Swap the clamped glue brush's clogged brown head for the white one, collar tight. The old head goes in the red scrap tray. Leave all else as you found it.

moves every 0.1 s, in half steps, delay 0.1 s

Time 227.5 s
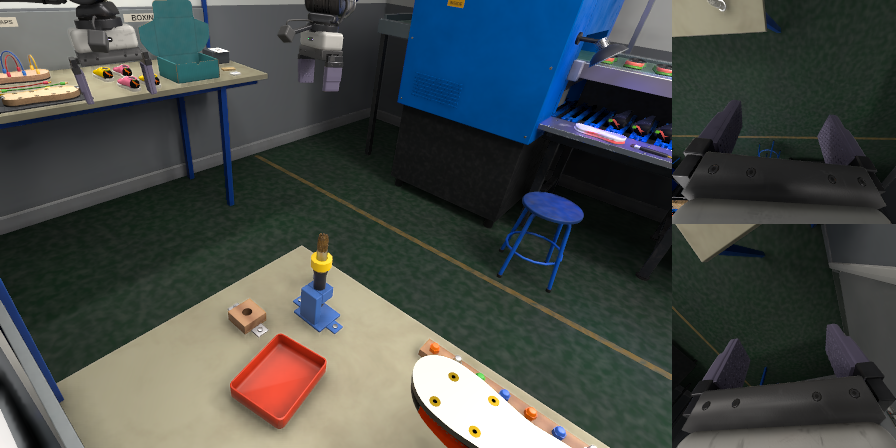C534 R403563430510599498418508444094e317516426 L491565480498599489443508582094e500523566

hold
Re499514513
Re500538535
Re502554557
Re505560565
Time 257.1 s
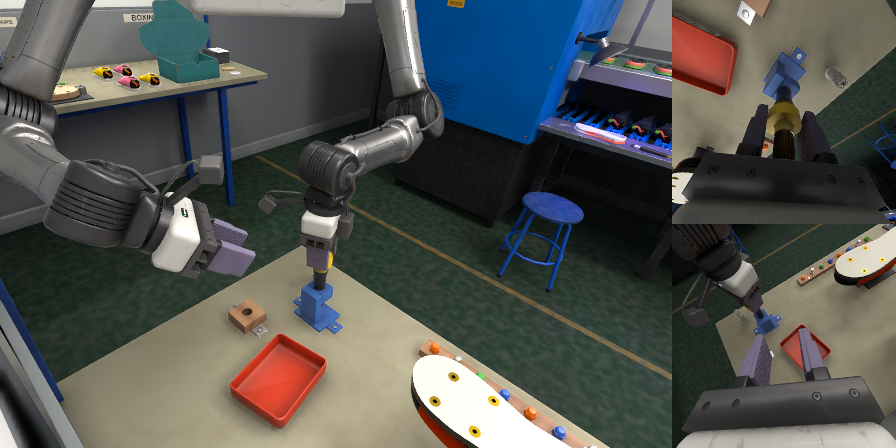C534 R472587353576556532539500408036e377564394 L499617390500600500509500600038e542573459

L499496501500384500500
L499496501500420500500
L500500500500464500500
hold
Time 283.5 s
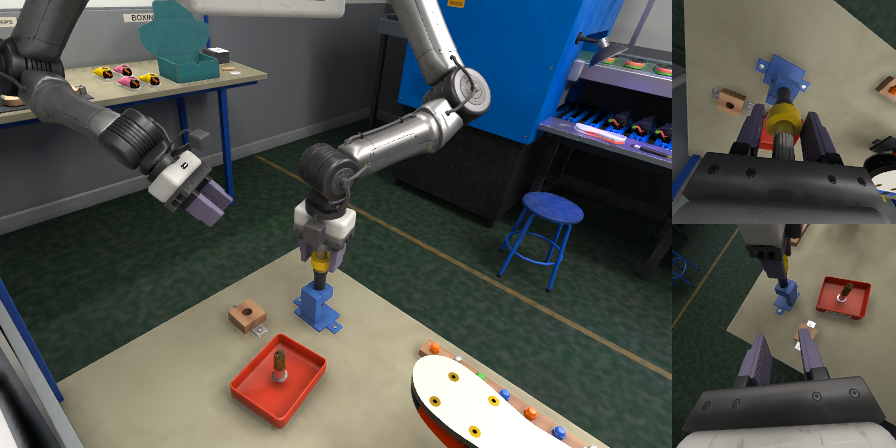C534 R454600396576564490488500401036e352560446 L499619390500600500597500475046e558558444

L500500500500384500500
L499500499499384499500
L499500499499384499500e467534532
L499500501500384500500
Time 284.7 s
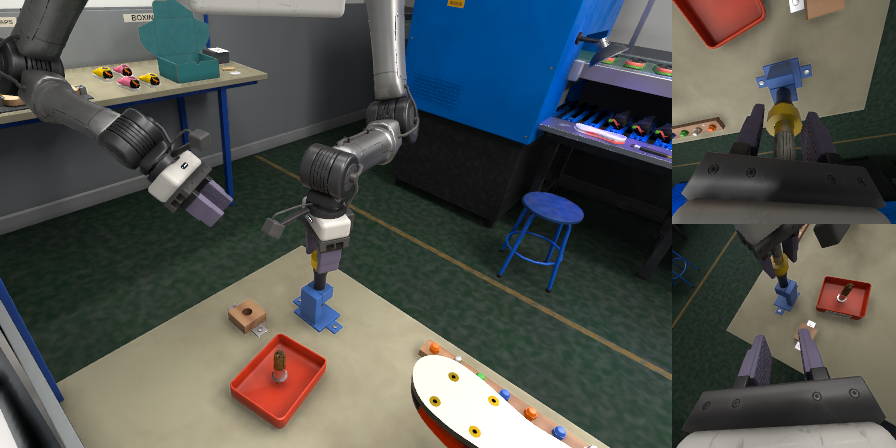C534 R454600396576565491488500401036e352560446 L499618390500600500454500589046e534576463

L500500500500500500500
hold
L500500500500500500487
hold
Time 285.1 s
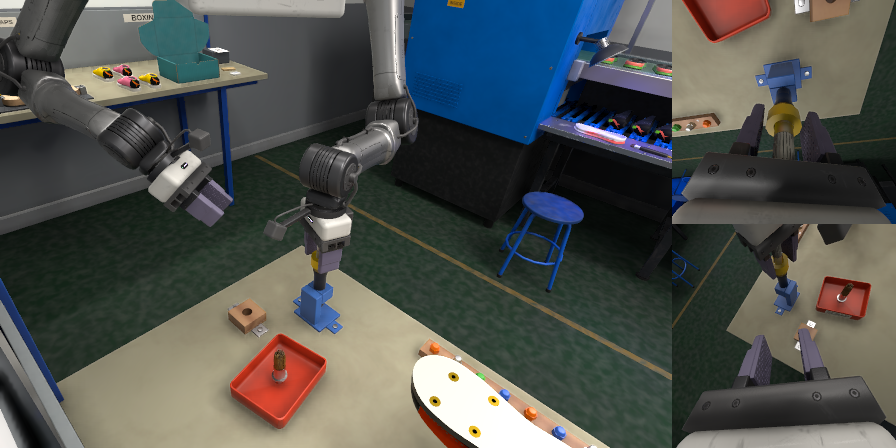C534 R454600396576564490488500401036e352560446 L499618390500600500453500588046e534576463

hold
hold
L500500500500504500500
L499500499500538500500
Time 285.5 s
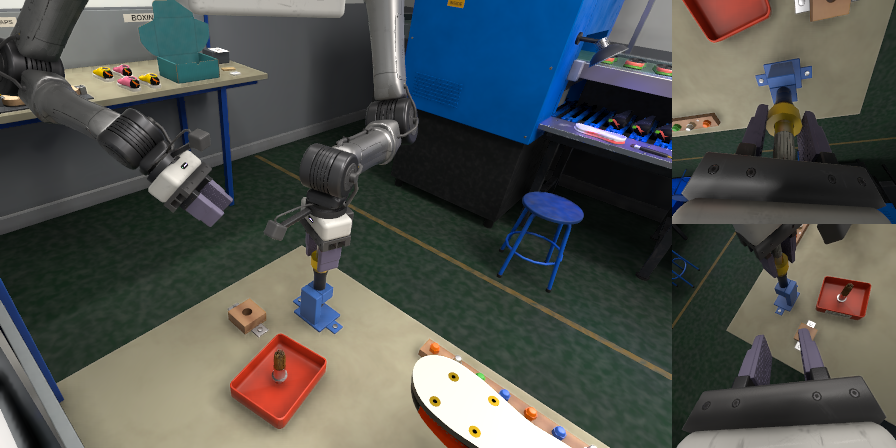C534 R454600396576564490488500401036e352560446 L499618390500600500454500589038e534576463

L499500499500582500492
L499500499500608500500e557474468
L499500499500614500500
L499500499500616500500
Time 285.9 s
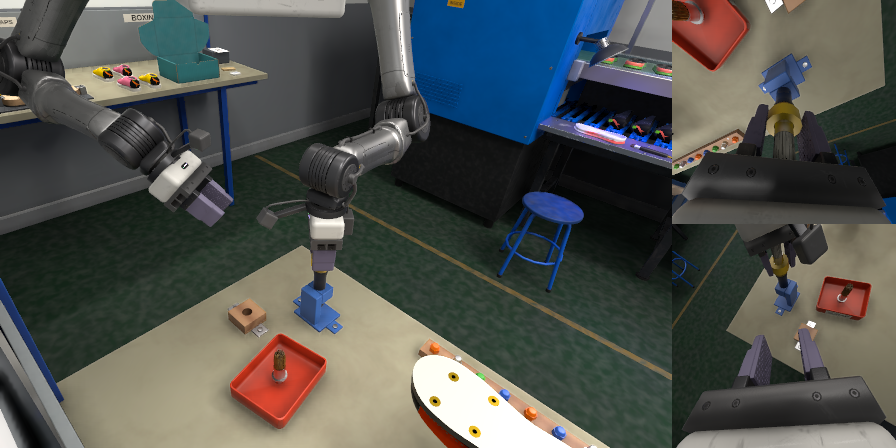C534 R454600396576564490488500401036e352560446 L499618390500600500509500600038e544572458

L499500499500616500500e548464463
L499500499500616500500
L499500499500616500500
L499500499500616500500
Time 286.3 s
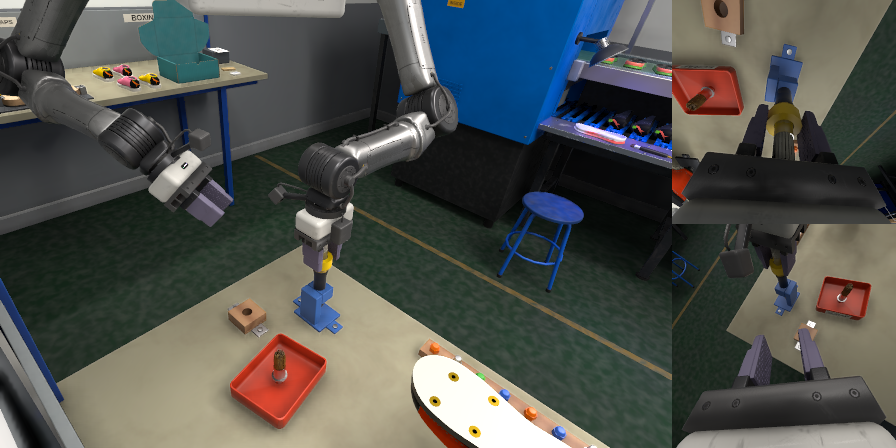C534 R454600396576564490488500401036e352560446 L499618390500600500573500569038e551566452

L499500499500616500500e534460463
L499500499500616500500
L499500499500616500500
L499500499500616500500
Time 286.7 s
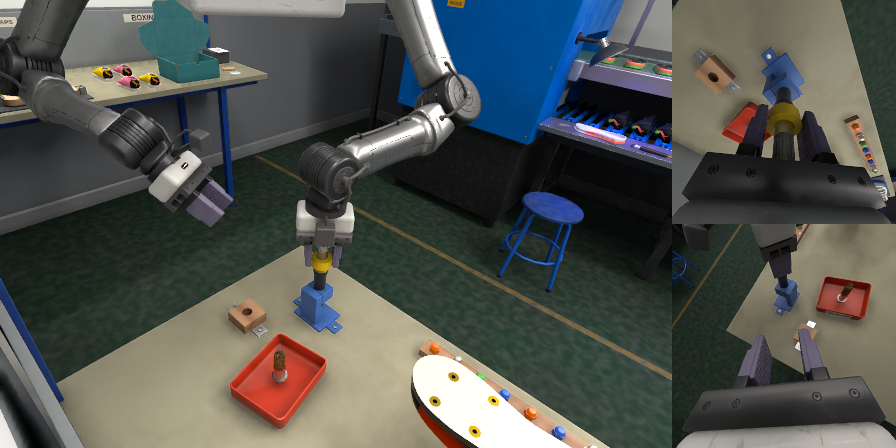C534 R454600396576564490488500401036e352560446 L499618390500600500599500483038e559557443

L499500499500614500500e520458464
L499500499500616500500
L499500499500616500500
L499500499500616500500
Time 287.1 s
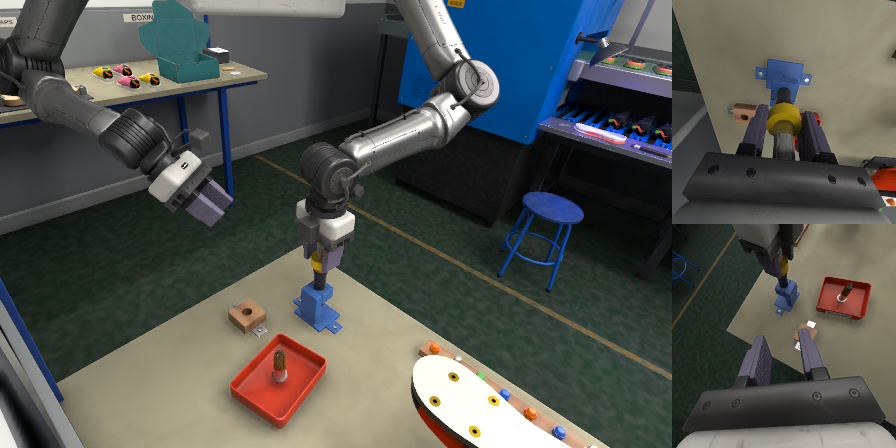C534 R454600396576564490488500401036e352560446 L499618390500600500555500416038e562549436

L499500499500616500500
L499500499500616500500e506458464
L499500499500616500500
L499500499500616500500
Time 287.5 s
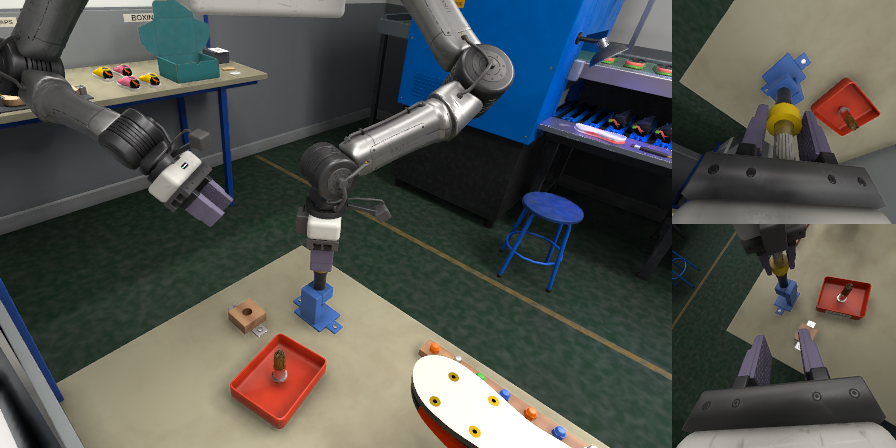C534 R454600396576564490488500401036e352560446 L499618390500600500476500403038e563540429

L499500499500616500500
L499500499500616500500
L499500499500616500500
L499500499500616500500e489458468
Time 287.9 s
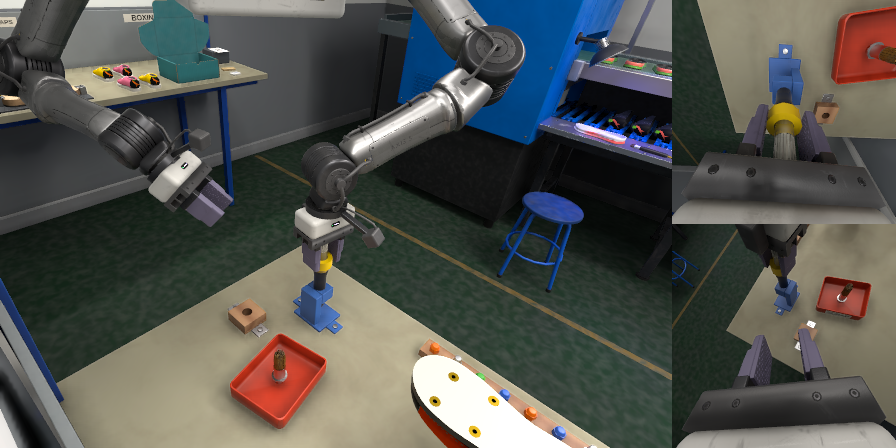C534 R454600396576564490488500401036e352560446 L499619390500600500412500452038e562533423

L499500499500616500500
L499500499500616500500
L499500499500612500500
L500500500500578500500
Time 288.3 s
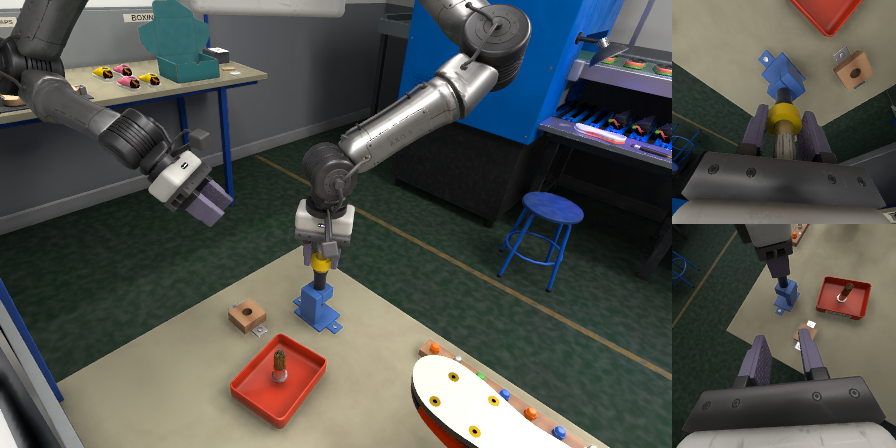C534 R454600396576564490488500401036e352559446 L499619390500600500405500531038e560525417

L500498500500536500500
hold
hold
hold
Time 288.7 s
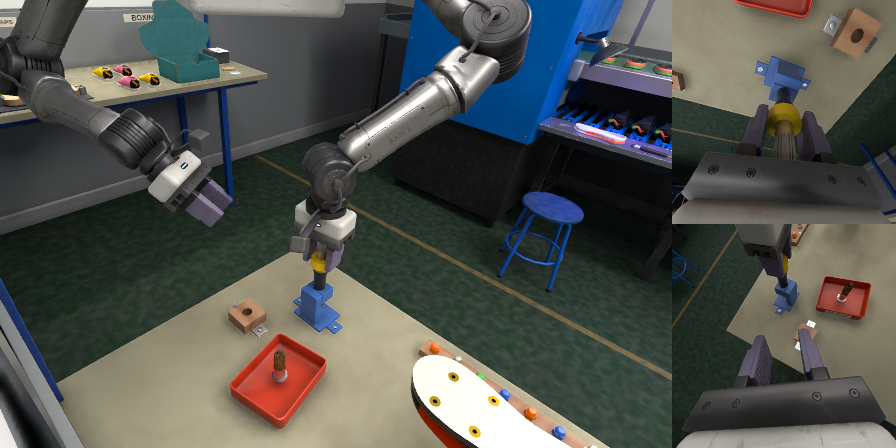C534 R454600396576564490488500401036e352559446 L499619390500600500416500554038e559524416

hold
hold
hold
L499496499
hold
hold
L499496499500500500510
L499496499500500500508
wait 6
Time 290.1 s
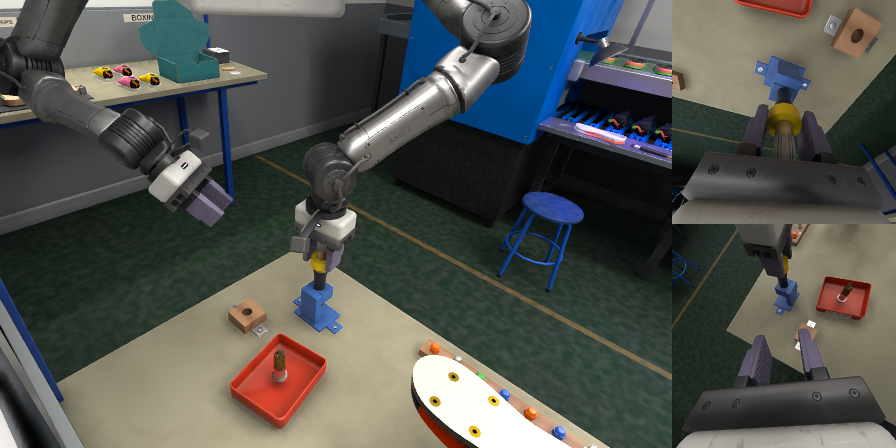C534 R454600396576564490488500401036e352559446 L499618389499600500416499554046e559524416

L501500501
hold
L501502501500482500500
L500500500500440500500
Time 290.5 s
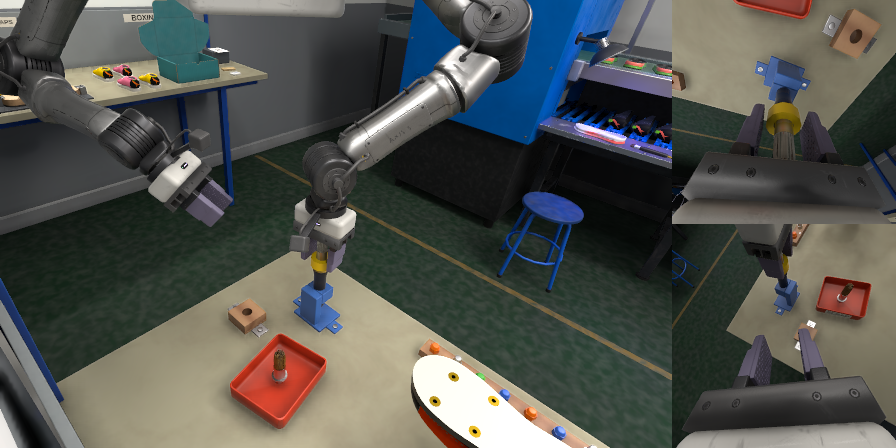C534 R454600396576564490488500401036e352559446 L499618389499600500414500550046e560524416

L500500500501404499500
L501500501501388499500e511532524
L501502501500384500500
L500502500499384499500
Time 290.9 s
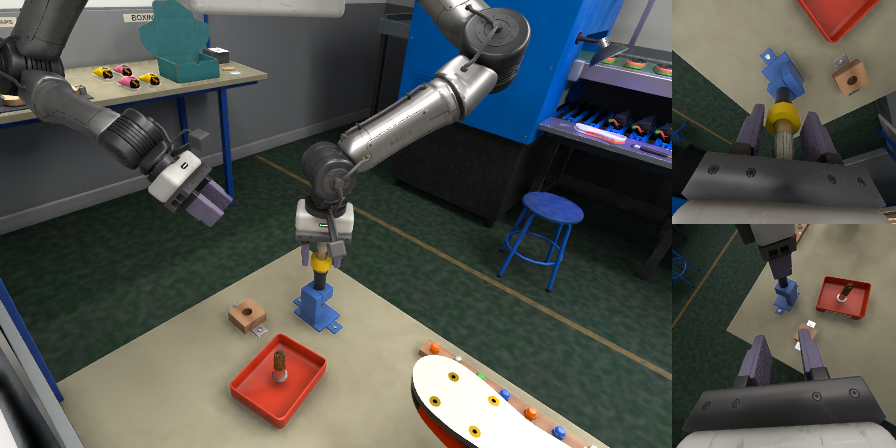C534 R454600396576564490488500401036e352559446 L499618389500600500402500479046e562531421

L500502500500384500500
L499500499500384500500
L501500501500384500500e504536528
L500500500500384500500
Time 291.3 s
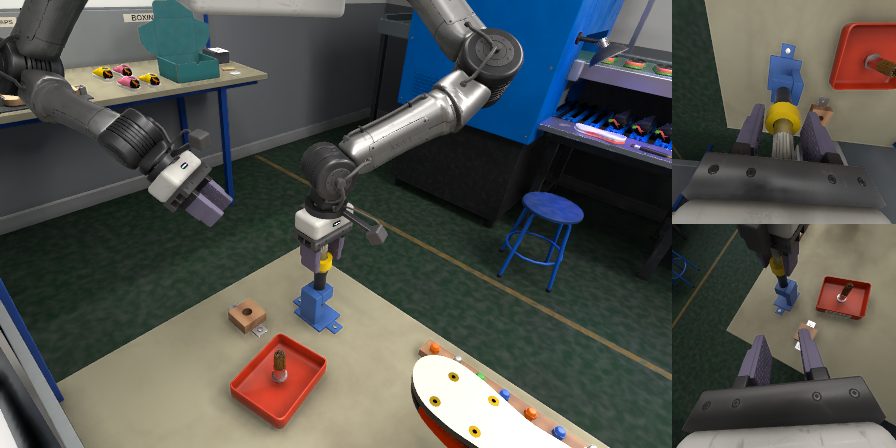C534 R454600396576564491488500401036e352559446 L499618390500600500449500414046e563539428

L500500500500384500500
L500500500500384500500
L499500501500384500500
L500500500500386500500e491536530
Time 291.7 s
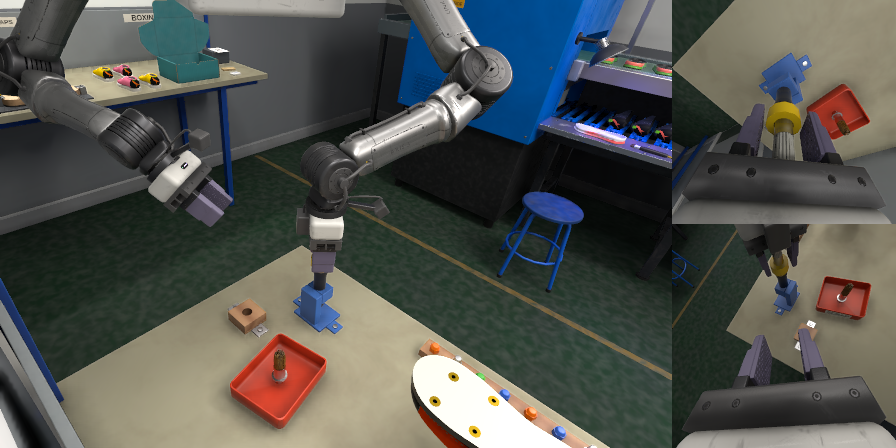C534 R454600396576564490488500401036e352560446 L499618389500600500528500404046e562547435

L500500500500384500500
L500500500500384500500
L499502501500384500500
L500502500500384500500e481536532
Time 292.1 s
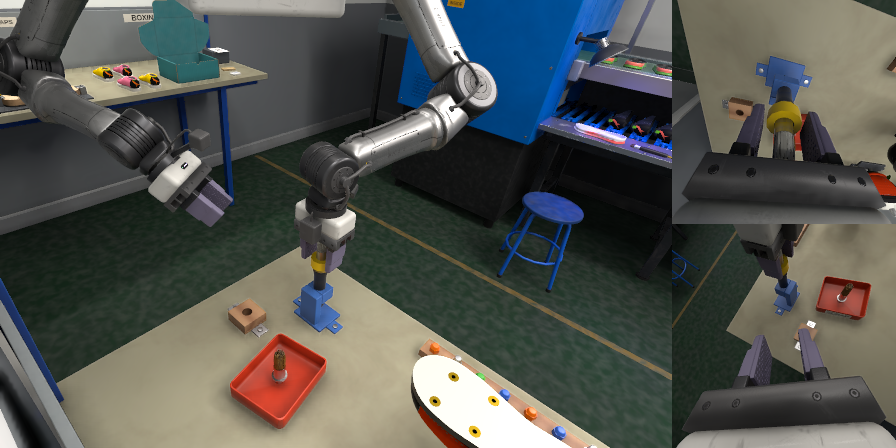C534 R454600396576564491488500401036e352559446 L499618390500600500590500456046e560555442

L500500500500384500500
L500498500500384500500
L499500501501384499500
L500502500501386499500
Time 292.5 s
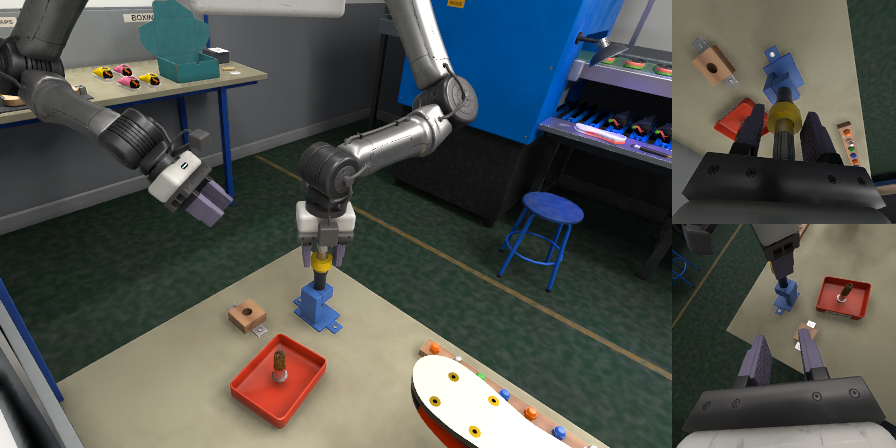C534 R454600396576564491488500401036e352559446 L499618390500600500593500536046e554563449

L499500499500386500500e467534532
L500500500499384499500
L500500500499384499500
L499500501500384500500
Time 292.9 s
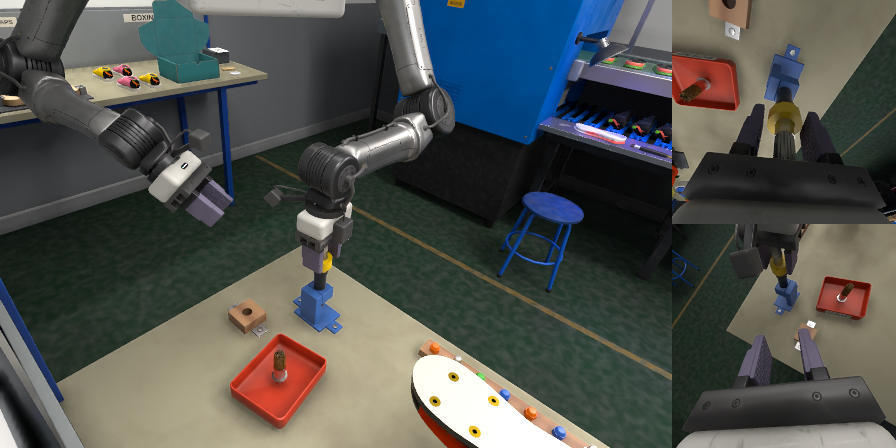C534 R454600396576564490488500401036e352560446 L499618389500600500538500593046e546570456

L499500501500384500500e450530533
L500500500500384500500
L501500499499402499500
L500500500499444499500
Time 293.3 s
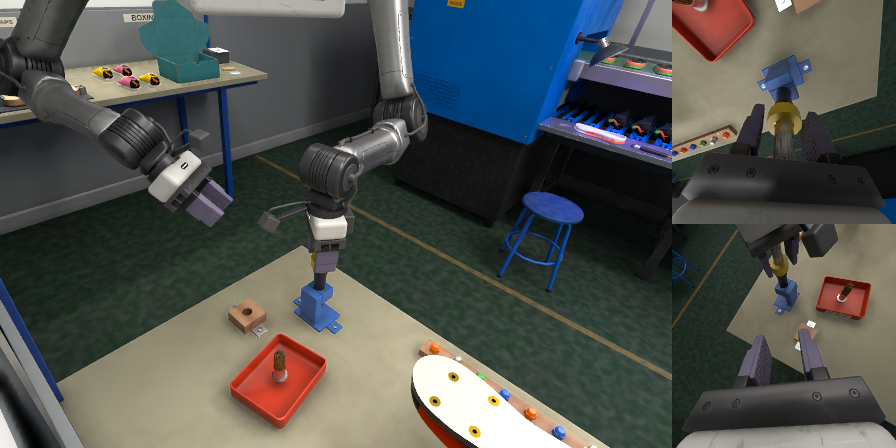C534 R454600396576564490488500401036e352560446 L499618389500600500461500592046e535576462

hold
L500500500
hold
hold
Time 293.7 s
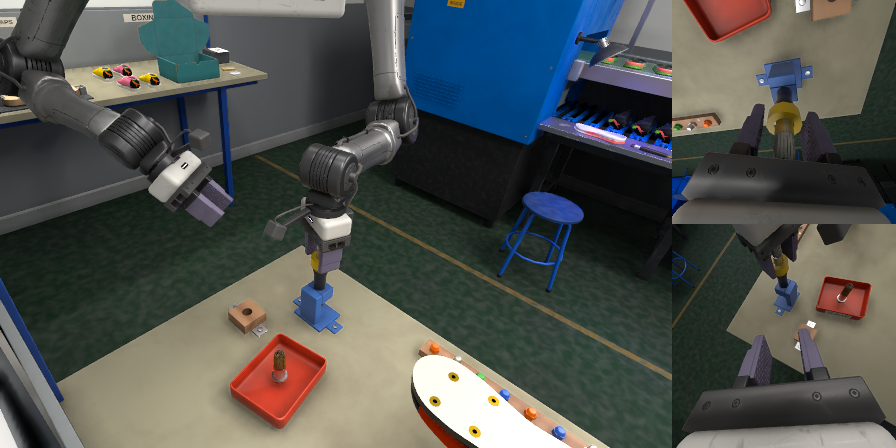C534 R454600396576564490488500401036e352560446 L499618390500600500454500589046e534576463

hold
L500502500
hold
hold
hold
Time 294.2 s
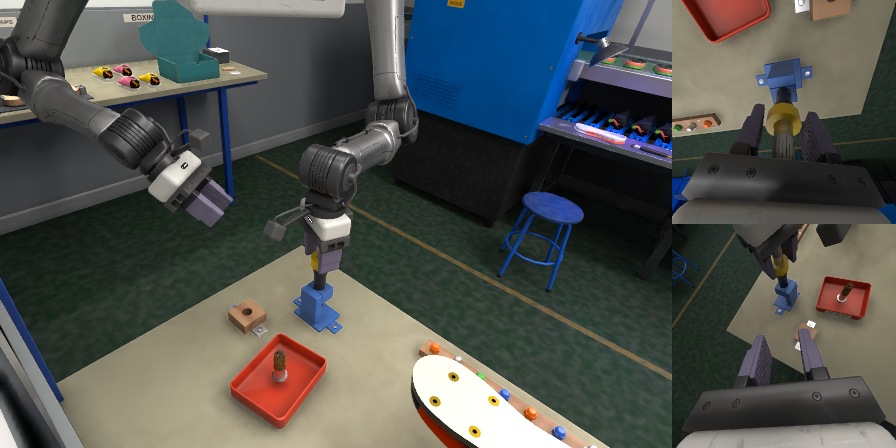C534 R454600396576564490488500401036e352560446 L499619390500600500454500589046e534576463

L500500500500500500487
hold
hold
hold
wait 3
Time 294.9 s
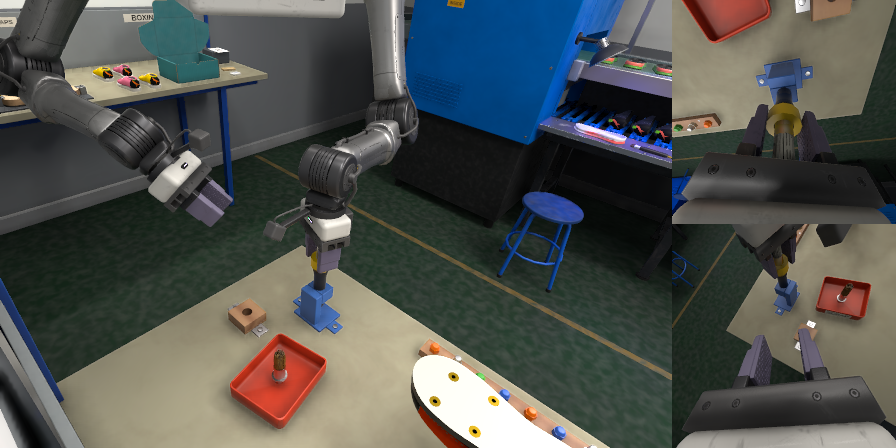C534 R454600396576564490488500401036e352560446 L499619390500600500454500589038e534576463

L500500500501500501492
L500500500501516501500
L499500499501558501500e535484480
L499500499501596501500
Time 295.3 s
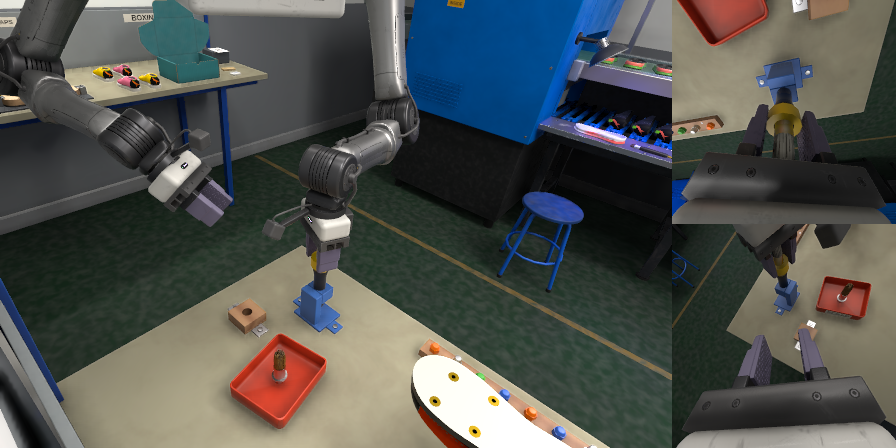C534 R454600396576564490488500401036e352560446 L499619390500600500469500595038e537575462

L499500499501614501500
L499500499500616500500e555468464
L499500499500618500504
L499500499501616499500
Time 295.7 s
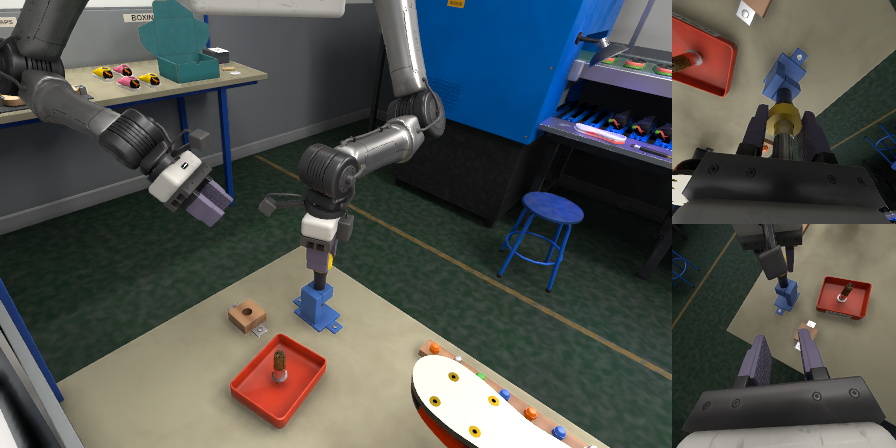C534 R454600396576564490488500401036e352560446 L499619390500600500548500588038e548569455

L499500499501616499500
L499500499500616500500e538460459
L499500499501616499500
L499500499501616499500
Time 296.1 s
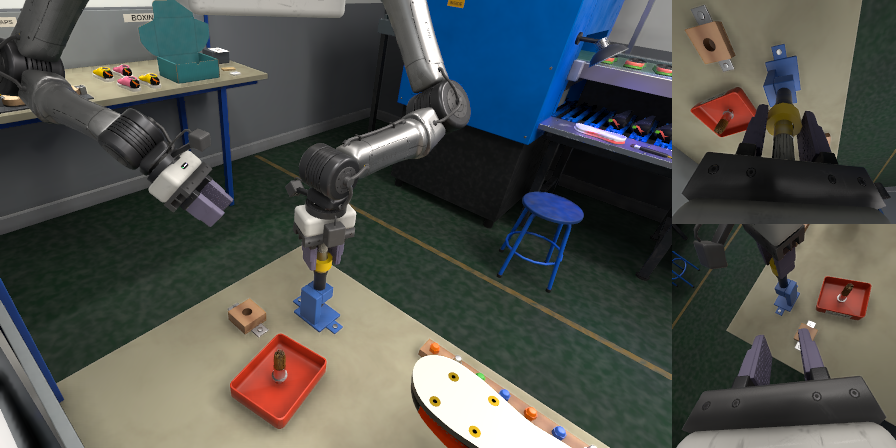C534 R454600396576564490488500401036e352560446 L499619390500600500597500524038e556561447

L499500499500616500500
L499500499500616500500
L499500499500616500500e518458460
L499500499499616499500
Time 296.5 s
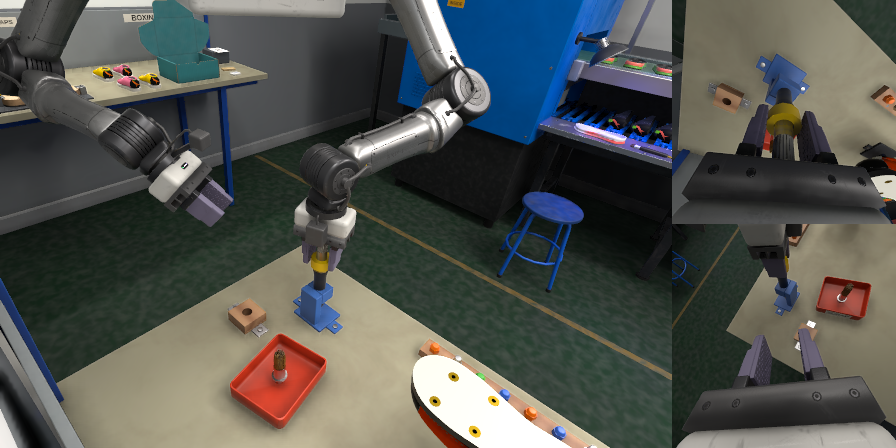C534 R454600396576564490488500401036e352560446 L499619390500600500589500455038e559556442

L499500499499616499500
L499500499499616499500
L497500500500616500500
L497500500500616500500e504456463
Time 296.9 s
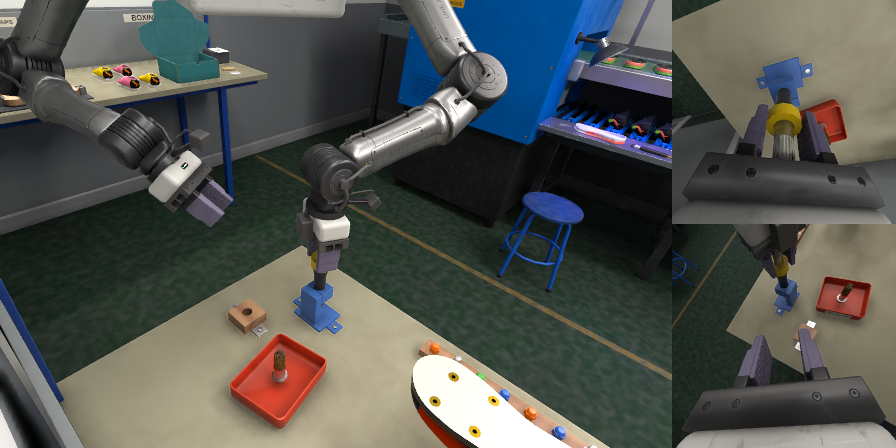C534 R454600396576564490488500401036e352560446 L499619390500600500517500401038e563546433

L497500500500616500500
L497500500500616500500
L497500500500616500500
L497500500500616500500
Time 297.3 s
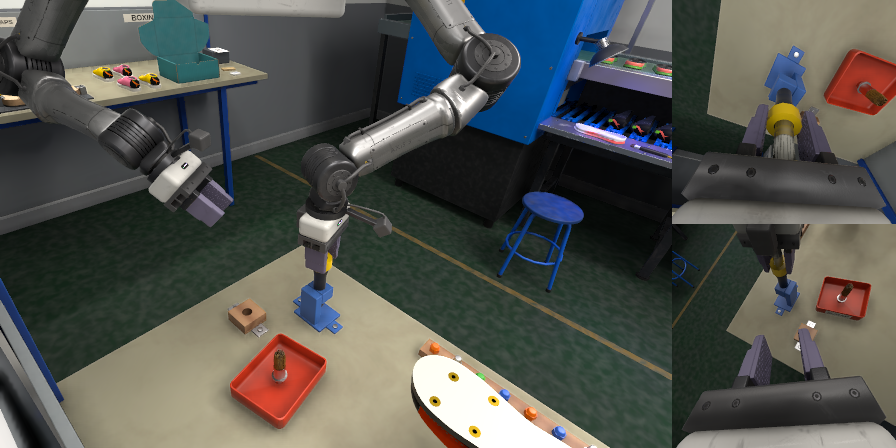C534 R454600396576564490488500401036e352559446 L499619390500600500439500420038e563537426

L497500500499616501500e495460468
L497498500499616501500
L497498500500616500500
L497498500500616500500
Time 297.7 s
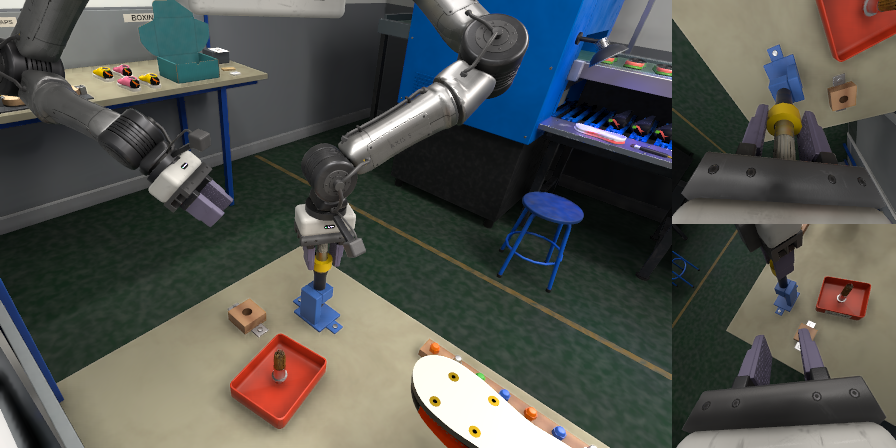C534 R454600396576564490488500401036e352560446 L499619389500600500400500490038e561529420

L497498500500616500500
L497498500500598500500
L500500500500496500500
L499500501500462500490
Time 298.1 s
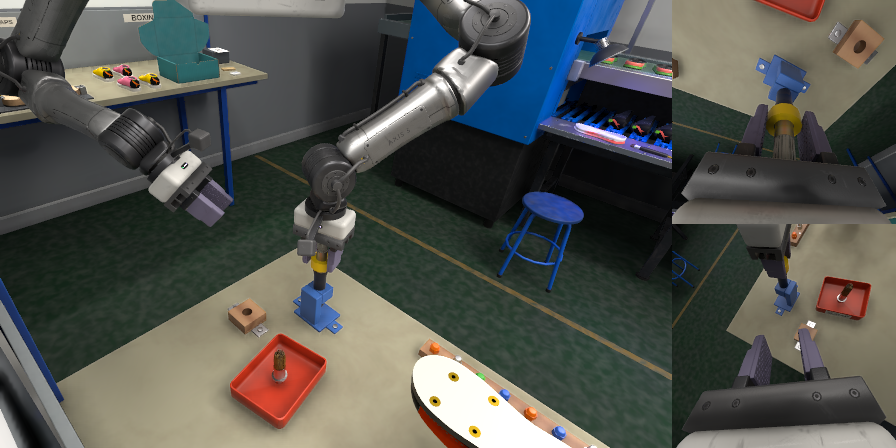C534 R454600396576564490488500401036e352560446 L499619389500600500408500539038e559525417

hold
hold
hold
L499500501500504500500
